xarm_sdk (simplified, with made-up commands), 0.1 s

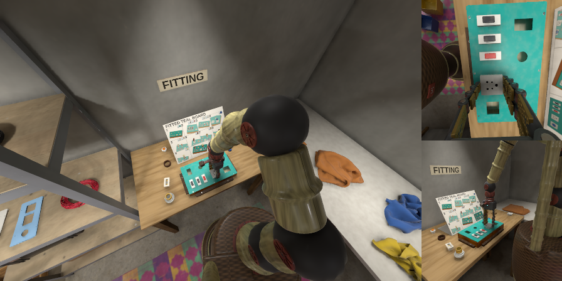R 410 131 86, 0 0 -100, 94 34 0, 54. Base. Camera 46 186 908, 59 -5 -80, -8 -100 0
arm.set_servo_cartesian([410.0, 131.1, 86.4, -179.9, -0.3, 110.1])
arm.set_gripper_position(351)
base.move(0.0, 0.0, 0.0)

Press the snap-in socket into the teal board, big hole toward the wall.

arm.set_servo_cartesian([409.8, 130.8, 81.5, -180.0, -0.3, 110.1])
arm.set_gripper_position(261)
